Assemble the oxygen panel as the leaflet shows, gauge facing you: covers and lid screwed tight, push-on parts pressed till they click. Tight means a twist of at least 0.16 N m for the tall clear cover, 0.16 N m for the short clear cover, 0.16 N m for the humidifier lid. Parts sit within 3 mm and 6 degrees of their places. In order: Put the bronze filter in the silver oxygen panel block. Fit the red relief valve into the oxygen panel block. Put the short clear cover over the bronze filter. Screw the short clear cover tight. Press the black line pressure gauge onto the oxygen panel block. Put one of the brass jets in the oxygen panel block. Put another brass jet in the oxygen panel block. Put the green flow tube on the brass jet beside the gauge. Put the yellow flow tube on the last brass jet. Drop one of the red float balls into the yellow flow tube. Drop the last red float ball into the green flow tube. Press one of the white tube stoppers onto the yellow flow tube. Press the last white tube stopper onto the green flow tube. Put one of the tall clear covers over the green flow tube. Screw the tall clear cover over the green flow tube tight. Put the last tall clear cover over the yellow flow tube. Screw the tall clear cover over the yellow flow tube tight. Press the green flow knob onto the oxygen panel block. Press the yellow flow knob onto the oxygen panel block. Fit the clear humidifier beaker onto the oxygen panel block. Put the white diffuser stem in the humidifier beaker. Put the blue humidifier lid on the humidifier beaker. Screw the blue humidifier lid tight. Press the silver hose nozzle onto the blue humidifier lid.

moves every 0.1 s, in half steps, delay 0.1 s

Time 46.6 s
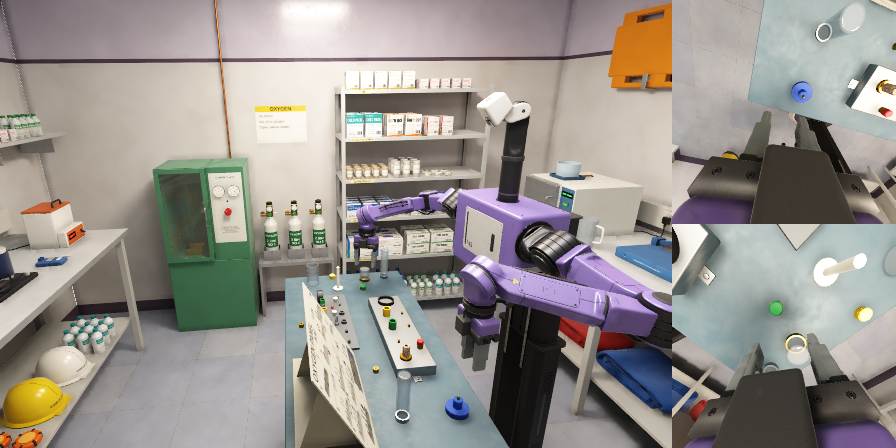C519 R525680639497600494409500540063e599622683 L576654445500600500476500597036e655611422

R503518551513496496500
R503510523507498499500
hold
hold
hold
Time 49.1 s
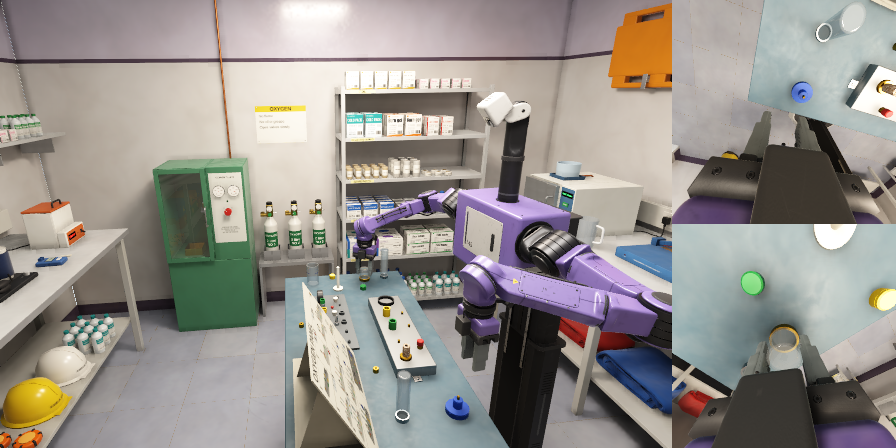C519 R525693648500600500406500534044e599623683 L576654445500600500476500597036e655611422

R515438401500410500500
R518444364501398501500
R521454347500398500500
R525464340500404500500
R526470339499410499500
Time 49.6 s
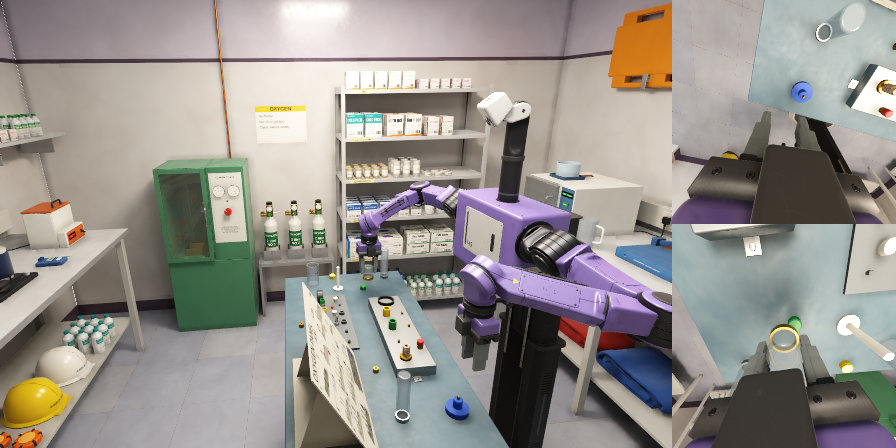C519 R528682625499600502404500471044e590612682 L576654445500600500476500597036e655611422

R526474336499414499500
R526476333499416499500
R526478330497418500500e389424376
R528480329496420499500e402450369
R529480330496422499500e414468368
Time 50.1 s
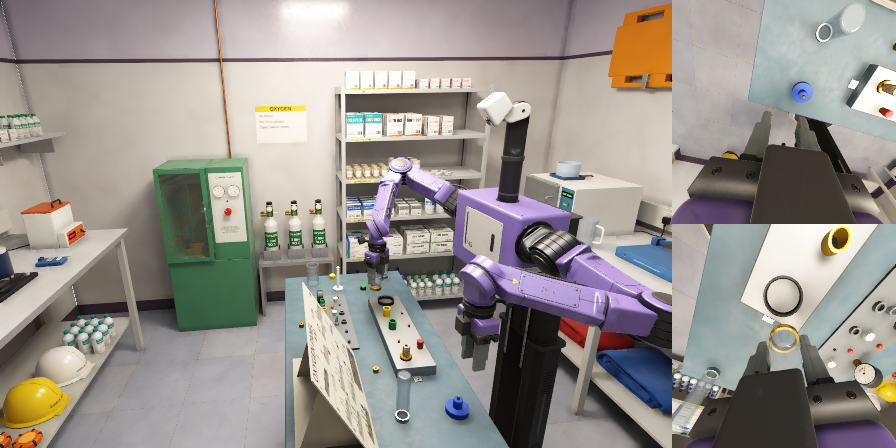C519 R534676587499600502444501417044e558582657 L576654445500600500476500597036e655611422

R528480332496422499500e426480362
R526480330497422500500e437490360
R526482330497420500500e447502358
R526484330497420500500e457512357
R526484330497418500500e467524358
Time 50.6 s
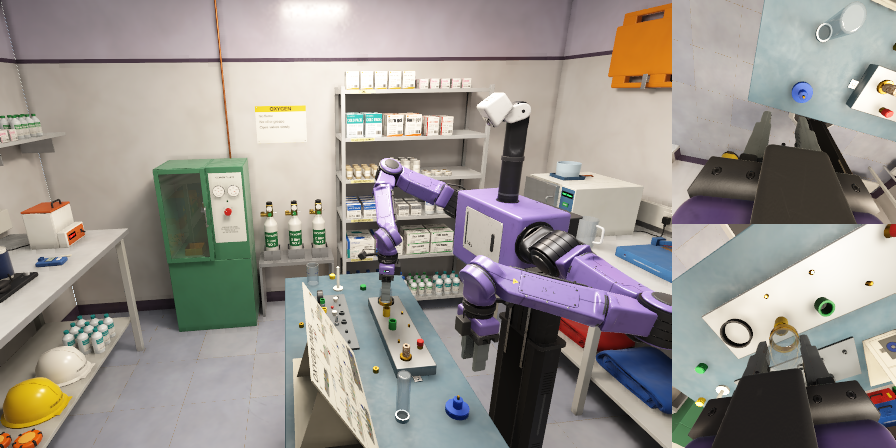C519 R540673553499600501498501400044e545580627 L576654445500600500476500597036e655611422

R525484332497416500500
R525486332497412500500
R525490332497406500500e499548360
R525494335497400500500e508560363
R523502350497396500500e515568378
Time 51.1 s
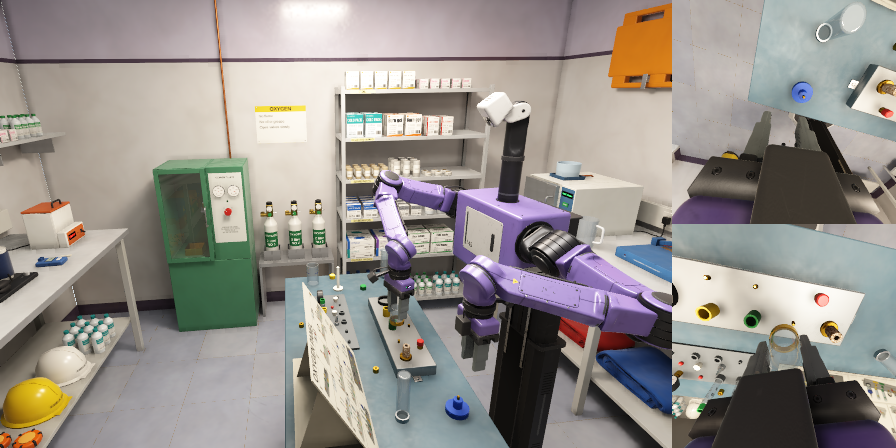C519 R544671522499600501553501415044e542585603 L576654445500600500476500597036e655611422

R519514377497396500500e519568397
R513534419497420500500e515564432
R504550459499448501500e509552463
R500560486e503546483
R497558497499492501500
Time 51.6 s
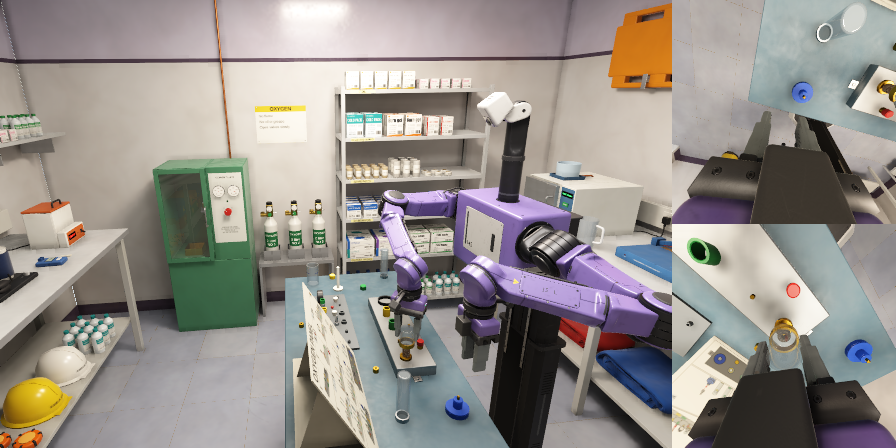C519 R548677501499600500592500461044e545600582 L576654445500600500476500597036e655611422

R497542500
hold
hold
hold
hold
hold
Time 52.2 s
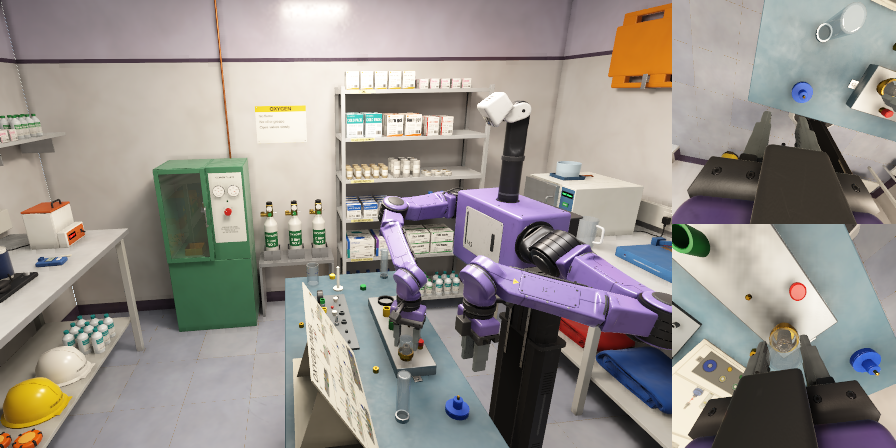C519 R547683501499600499592500461044e545603582 L576654445500600500476500597036e655611422

R500502503501500499500
R501504501
R501508501
R501508501
R501510501
hold
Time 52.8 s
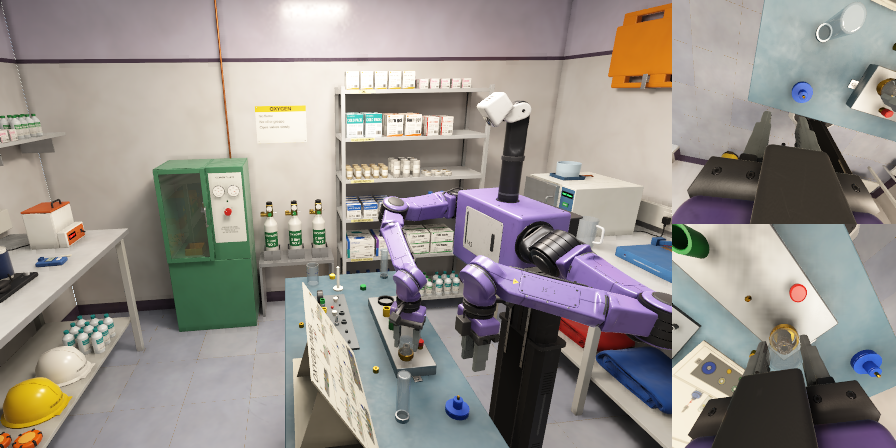C519 R548684502500600500592500461044e545604582 L576654445500600500476500597036e655611422

R500504500
hold
hold
R500502500500546500500
R500502500500590500500e504478496
R500502500500630500500
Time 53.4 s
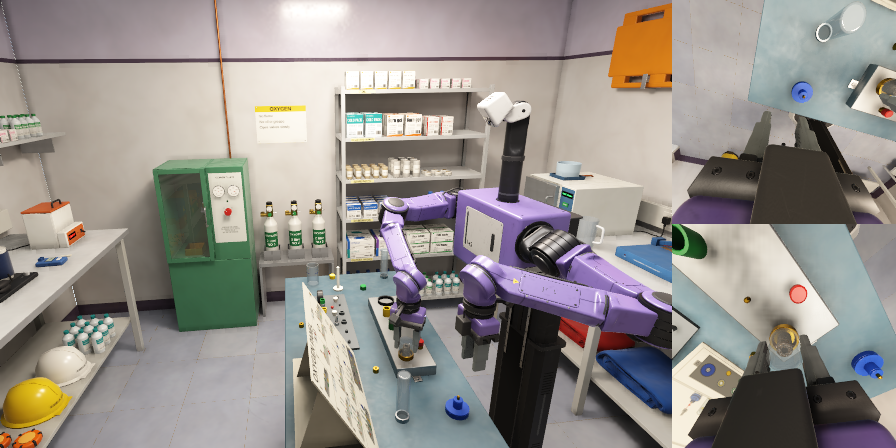C519 R548685502500600500591500458044e545604582 L576654445500600500476500597036e655611422

R500502500500638500500
R500502500500642500500e513460485
R500502500500642500500
R500502500500642500500
R500502500500642500500e518462482
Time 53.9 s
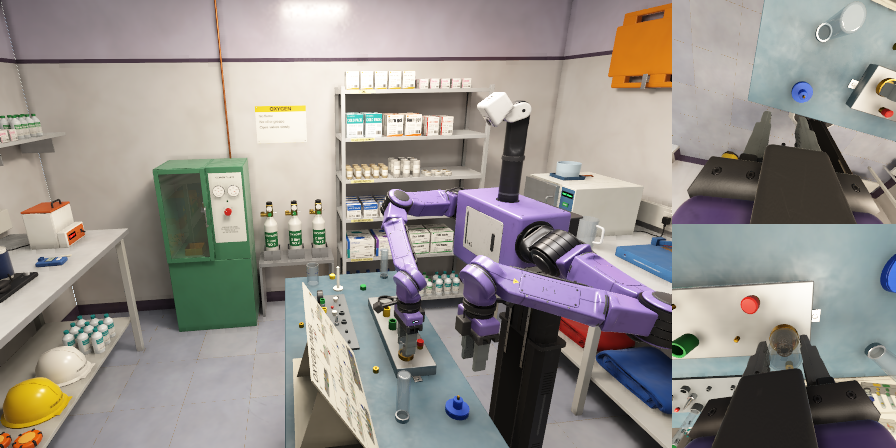C519 R548685502500600500506500400044e549594578 L576654445500600500476500597036e655611422

R500502500500642500500
R500500500500642500500
R501500501500640500500e526462478
R501500501500640500500
R501500501500642500500e514482489
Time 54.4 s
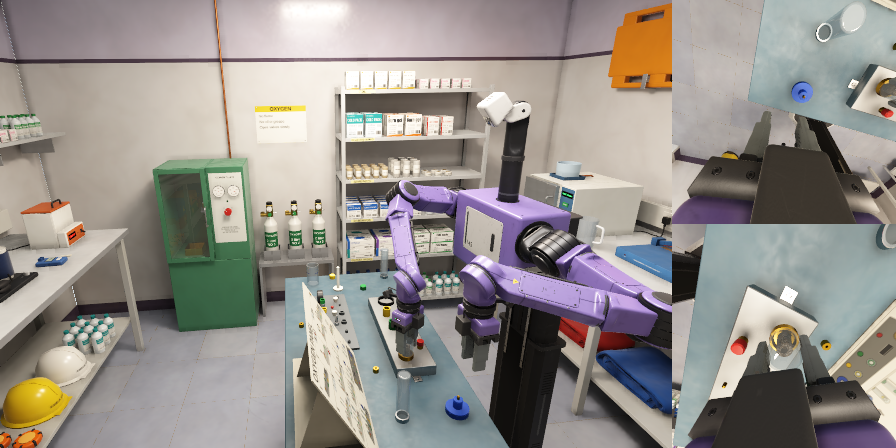C519 R548685502500600500417500444044e553586573 L576654445500600500476500597036e655611422

R501500501500642500500e507492493
R501500501500642500500e499502501
R501500501500642500500e500500500
R501500501500642500500e499502501
R501500501500642500500e500500500
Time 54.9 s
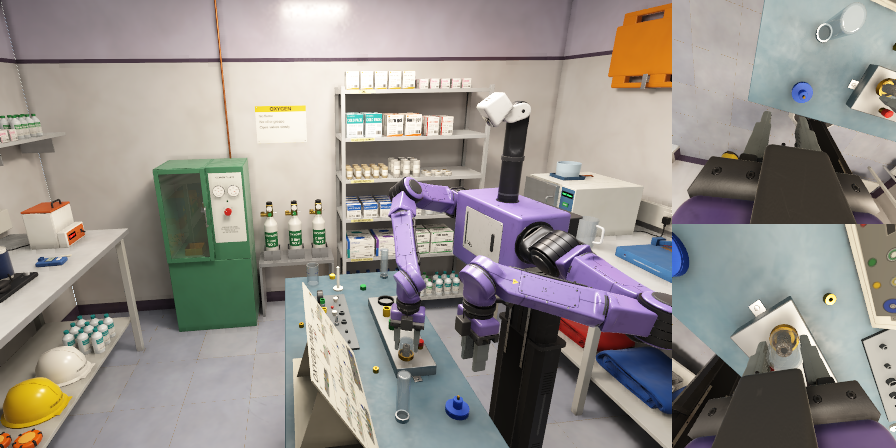C519 R547685502500600500405500533044e554585572 L576654445500600500476500597036e655611422

R501500501500642500500e501498499
R501500501500642500500e501498499
R501500501500642500500e497504500
R503500500500642500500e497504503
R503500500500642500500e504498496
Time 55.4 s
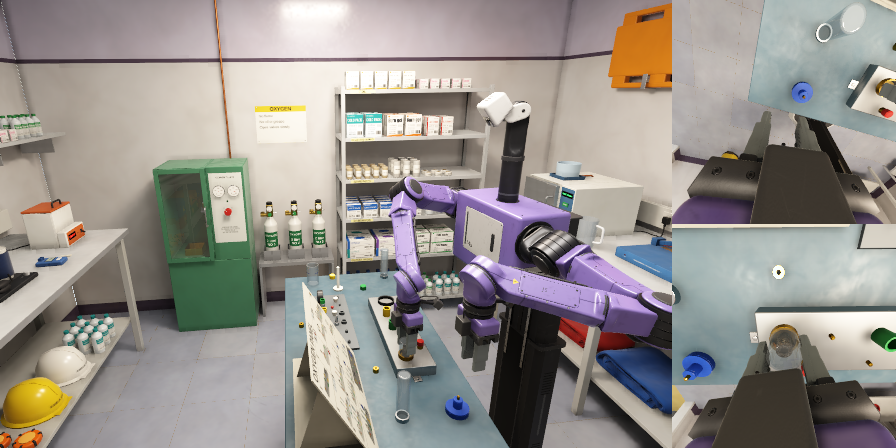C519 R547685502500600500480500598044e555585572 L576654445500600500476500597036e655611422

R503500500500634500500
R501500499500596500500
hold
hold
hold
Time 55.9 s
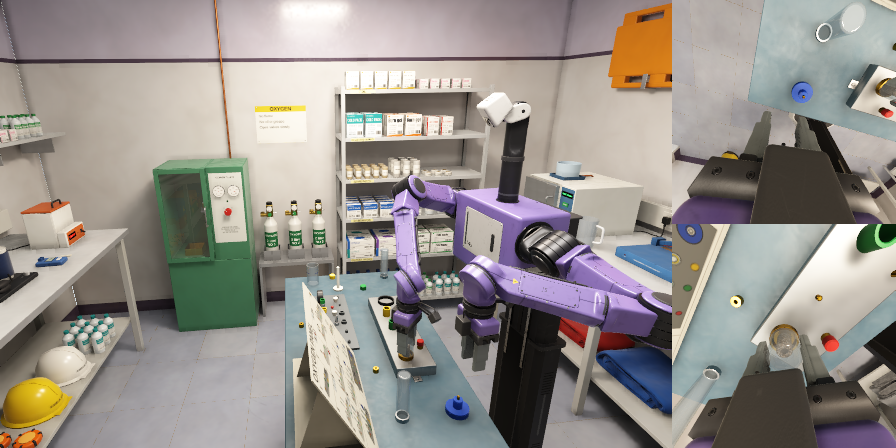C519 R547685502500600500558500581044e557583571 L576654445500600500476500597036e655611422

hold
hold
R501500499500500500512
hold
hold
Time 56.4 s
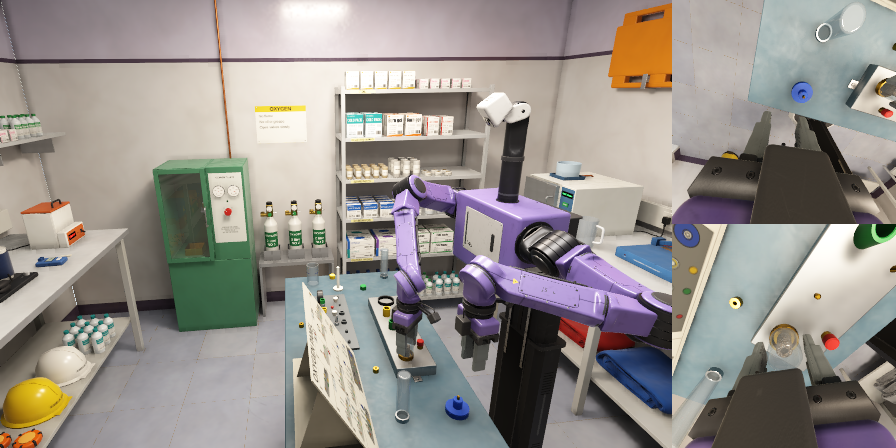C519 R548685502500600500559500581056e557583570 L576654445500600500476500597036e655611422

R499500501
R499500501500474500500
R499500501500430500500e479520518
R500500500500388500500
R500500500500364500500e466540528
